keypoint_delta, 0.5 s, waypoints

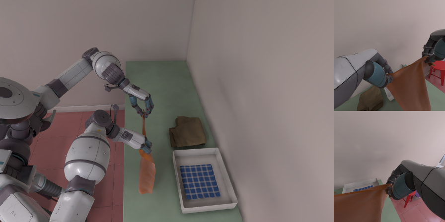R -51 827 624, 37 89 26, 82 -19 -54, 0, tips 22 52 151, 29 72 154, 6 69 153. L -72 794 811, 20 95 -25, -97 23 9, 0, tips 22 -53 151, 30 -72 155, 6 -69 154. Base. Camera 1371, 4 69 73, 100 -6 0

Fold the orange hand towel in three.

R542502498497500503504498498t502518493i500485494m500495498 L542505498501500500501500500t503483493i499517493m500507497 B500500500
